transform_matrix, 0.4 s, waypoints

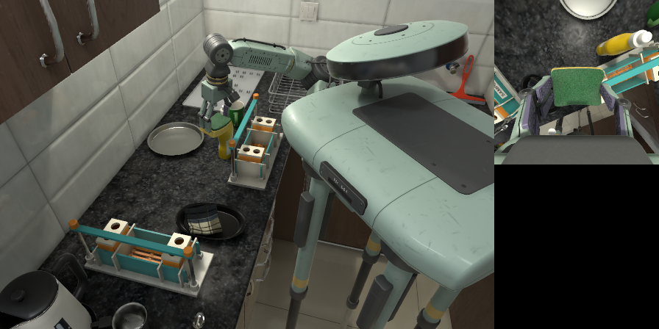R 580 187 263, 11 4 -99, 36 -93 0, 80. Base. Camera -329 531 907, 68 -34 -65, -45 -89 0
matrix: 0.926 0.362 0.105 0.580 0.359 -0.932 0.043 0.187 0.114 -0.002 -0.993 0.263; gripper: 0.080
base: 0.000 0.000 0.000

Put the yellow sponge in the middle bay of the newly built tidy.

matrix: 0.787 0.611 0.084 0.594 0.608 -0.791 0.061 0.072 0.104 0.003 -0.995 0.265
